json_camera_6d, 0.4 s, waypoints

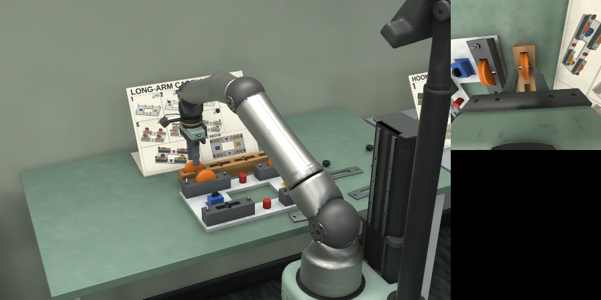R -102 29 1902, 2 89 45, -40 -40 82, 32. Base. Camera 959, -3 -89 -45
{"arm": {"position": [-0.102, 0.029, 1.902], "rotation": [-0.915, 0.201, -0.350, -0.403, -0.403, 0.822], "gripper": 0.032}, "base": [0.000, 0.000, 0.000]}

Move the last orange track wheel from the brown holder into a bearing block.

{"arm": {"position": [-0.101, 0.045, 1.909], "rotation": [-0.915, 0.201, -0.351, -0.404, -0.404, 0.821], "gripper": 0.032}, "base": [0.000, 0.000, 0.000]}
